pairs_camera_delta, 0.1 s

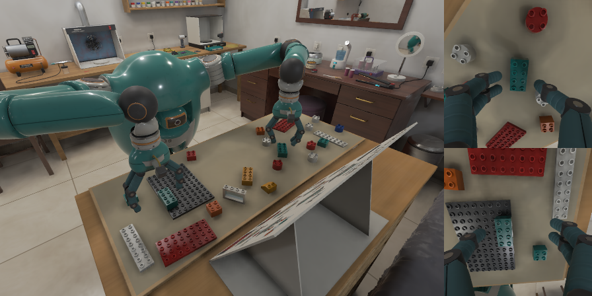R -160 114 566, 0 84 54, -80 32 -50, 98, tips 0 -59 145, 12 56 147, -12 56 147. L 214 -29 789, 5 83 55, -99 -4 14, 48, tips 0 33 146, 12 -32 147, -12 -32 147. Base. Camera 1334, -2 -83 -56

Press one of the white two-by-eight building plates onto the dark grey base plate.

R: position x=-15 y=+25 z=-36 rotation rx=+0.5 ry=-0.8 rz=-0.6 grip=-14 thumb thumb_x=+0 thumb_y=+5 thumb_z=+0 index index_x=+0 index_y=-11 index_z=-1 middle middle_x=+0 middle_y=-11 middle_z=-1 | L: position x=+0 y=+0 z=+0 thumb thumb_x=+0 thumb_y=+0 thumb_z=+0 index index_x=+0 index_y=+0 index_z=+0 middle middle_x=+0 middle_y=+0 middle_z=+0 | base forward=+0 left=+0 turn_left=+0.0
